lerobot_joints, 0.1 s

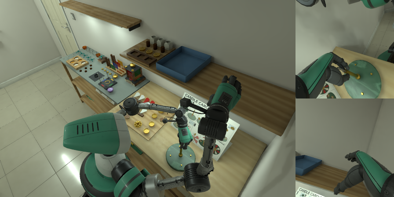R joints 127 39 -19 73 62 -96 25, 465 -304 676, 63 44 -64, 73 -5 68, 96, tips 15 -12 123, 21 106 124, 4 106 125, -13 107 122, -28 104 102. L joints 109 -1 -86 65 126 -76 -54, 440 -179 158, -3 2 -100, 49 87 1, 9, tips 15 -32 124, 25 -56 126, 6 -57 126, -10 -43 56, -22 -42 51. Torso joints 193. Base. Camera -23 -514 1133, 43 58 -70, 75 -66 -9
{"right_j1.pos": 127.4, "right_j2.pos": 39.1, "right_j3.pos": -19.0, "right_j4.pos": 73.4, "right_j5.pos": 62.4, "right_j6.pos": -96.2, "right_j7.pos": 24.6, "right_grip.pos": 100, "right_thumb_x.pos": 15.0, "right_thumb_y.pos": -12.0, "right_thumb_z.pos": 123.1, "right_index_x.pos": 21.1, "right_index_y.pos": 105.7, "right_index_z.pos": 124.2, "right_middle_x.pos": 4.0, "right_middle_y.pos": 106.4, "right_middle_z.pos": 125.3, "right_ring_x.pos": -12.5, "right_ring_y.pos": 106.7, "right_ring_z.pos": 121.6, "right_little_x.pos": -28.2, "right_little_y.pos": 104.4, "right_little_z.pos": 102.2, "left_j1.pos": 109.1, "left_j2.pos": -0.9, "left_j3.pos": -85.9, "left_j4.pos": 64.7, "left_j5.pos": 126.4, "left_j6.pos": -76.3, "left_j7.pos": -53.9, "left_grip.pos": 10, "left_thumb_x.pos": 14.7, "left_thumb_y.pos": -31.7, "left_thumb_z.pos": 124.2, "left_index_x.pos": 24.7, "left_index_y.pos": -55.6, "left_index_z.pos": 125.5, "left_middle_x.pos": 6.4, "left_middle_y.pos": -56.8, "left_middle_z.pos": 126.2, "left_ring_x.pos": -10.1, "left_ring_y.pos": -43.0, "left_ring_z.pos": 56.0, "left_little_x.pos": -22.0, "left_little_y.pos": -41.7, "left_little_z.pos": 50.9, "t1.pos": 192.9, "forward.pos": 0.0, "left.pos": 0.0, "turn_left.pos": 0.0}

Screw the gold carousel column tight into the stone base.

{"right_j1.pos": 127.2, "right_j2.pos": 39.3, "right_j3.pos": -18.9, "right_j4.pos": 73.6, "right_j5.pos": 62.4, "right_j6.pos": -96.2, "right_j7.pos": 24.6, "right_grip.pos": 100, "right_thumb_x.pos": 14.9, "right_thumb_y.pos": -12.0, "right_thumb_z.pos": 123.1, "right_index_x.pos": 21.1, "right_index_y.pos": 105.6, "right_index_z.pos": 124.3, "right_middle_x.pos": 3.9, "right_middle_y.pos": 106.3, "right_middle_z.pos": 125.3, "right_ring_x.pos": -12.6, "right_ring_y.pos": 106.7, "right_ring_z.pos": 121.6, "right_little_x.pos": -28.2, "right_little_y.pos": 104.3, "right_little_z.pos": 102.2, "left_j1.pos": 114.9, "left_j2.pos": 7.4, "left_j3.pos": -92.2, "left_j4.pos": 81.1, "left_j5.pos": 119.2, "left_j6.pos": -58.3, "left_j7.pos": -23.4, "left_grip.pos": 14, "left_thumb_x.pos": 14.7, "left_thumb_y.pos": -28.9, "left_thumb_z.pos": 124.3, "left_index_x.pos": 24.7, "left_index_y.pos": -58.6, "left_index_z.pos": 125.5, "left_middle_x.pos": 6.4, "left_middle_y.pos": -58.8, "left_middle_z.pos": 126.2, "left_ring_x.pos": -10.6, "left_ring_y.pos": -42.6, "left_ring_z.pos": 55.5, "left_little_x.pos": -21.5, "left_little_y.pos": -41.2, "left_little_z.pos": 51.1, "t1.pos": 193.6, "forward.pos": 0.0, "left.pos": 0.0, "turn_left.pos": 0.0}
